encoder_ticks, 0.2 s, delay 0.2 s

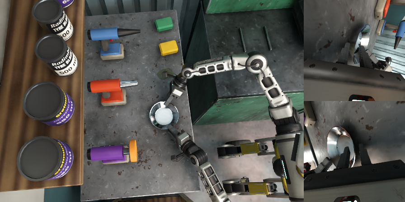R joints -44 129 18 74 -10 45 -9, 574 -379 33, 50 46 -74, -12 -80 -58, 25. L joints 84 -3 -85 66 -118 33 -76, 568 -229 33, 49 -73 -48, 12 -49 87, 25. Torso joints 279. Camera 670 -53 1139, -2 -29 -96, -100 8 -1
1546,3514,2249,2892,1930,2556,1941,25,3006,2008,1078,2797,703,2425,1182,25,279

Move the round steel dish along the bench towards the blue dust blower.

1536,3516,2255,2893,1933,2547,1938,25,3004,1994,1077,2772,713,2417,1166,25,279
